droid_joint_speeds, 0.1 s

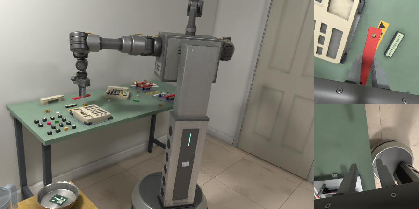R joints 93 33 -116 122 -68 -10 51, 417 -229 96, 0 0 -100, -82 -58 0, 38. L joints 78 102 -101 111 -68 -6 47, 232 624 95, 0 1 -100, 77 64 0, 20. Torso joints 781. Base. Camera -1465 615 692, 90 -27 -35, -25 -96 10

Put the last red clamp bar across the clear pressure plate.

[0.00, 0.01, 0.00, 0.00, 0.00, 0.00, -0.01, 0.66, -0.06, -0.54, 0.14, 0.56, -0.19, -0.27, 1.08, 0.91, 0.000, 0.000, 0.000, 0.00]
